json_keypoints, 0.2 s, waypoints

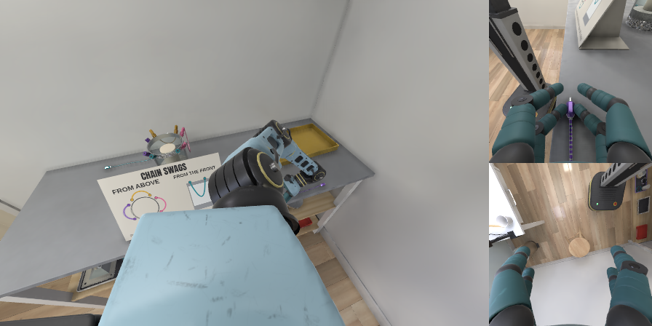R 329 -487 513, 0 0 -100, 0 100 0, 112, tips 19 -66 131, 19 66 131, -19 66 131, -19 -66 131. L 206 463 30, -82 -22 -53, -26 97 0, 19, tips 19 17 131, 19 -18 131, -19 -12 133, -19 13 133. Base. Head 86 46. Camera 58 80 669, 5 69 -72, 100 -7 0
{"right": {"points": [329.4, -486.6, 633.2, 329.1, -552.4, 513.2, 329.1, -420.7, 513.3], "thumb": [18.6, -65.8, 131.2], "index": [18.6, 65.7, 131.2], "middle": [-18.6, 65.7, 131.2], "ring": [-18.6, -65.7, 131.2]}, "left": {"points": [304.7, 489.7, 93.3, 201.3, 482.2, 29.9, 211.3, 444.6, 29.9], "thumb": [18.6, 17.4, 130.8], "index": [18.6, -17.7, 131.1], "middle": [-18.6, -12.2, 132.9], "ring": [-18.6, 12.6, 133.1]}, "base": [0.0, 0.0, 0.000], "head": [1.500, 0.806]}

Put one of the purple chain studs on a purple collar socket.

{"right": {"points": [329.0, -486.4, 633.4, 328.9, -552.2, 513.4, 328.9, -420.5, 513.4]}, "left": {"points": [304.3, 490.7, 117.9, 202.4, 484.5, 51.9, 211.9, 447.0, 52.1], "index": [18.6, -17.2, 131.2], "middle": [-18.6, 3.5, 125.9], "ring": [-18.6, -4.2, 126.0]}, "head": [1.497, 0.806]}
